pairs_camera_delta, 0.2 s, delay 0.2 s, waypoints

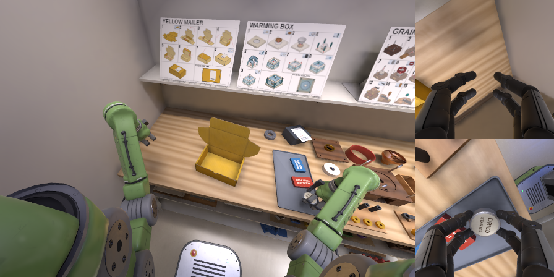R 495 286 667, -8 60 80, -71 52 -47, 40, tips 19 -28 146, 18 28 146, -18 29 146, -18 -29 146. L -299 -14 676, -10 21 97, -68 -73 9, 30, tips 18 23 146, 18 -23 146, -18 -24 146, -18 23 147. Base. Head 10 48. Camera 734, 0 -67 -74

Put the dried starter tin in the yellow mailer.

R: position x=-60 y=-46 z=-11 rotation rx=-0.8 ry=+10.0 rz=+10.9 grip=-15 thumb thumb_x=+0 thumb_y=+13 thumb_z=-3 index index_x=+0 index_y=-19 index_z=-5 middle middle_x=+0 middle_y=-19 middle_z=-5 ring ring_x=+0 ring_y=+19 ring_z=-5 | L: position x=+0 y=+0 z=+0 rotation rx=+0.1 ry=+0.2 rz=-0.5 thumb thumb_x=+0 thumb_y=+0 thumb_z=+1 index index_x=+0 index_y=+0 index_z=+0 middle middle_x=+0 middle_y=-1 middle_z=+0 ring ring_x=+0 ring_y=+0 ring_z=+0 | base forward=+0 left=+0 turn_left=+0.1
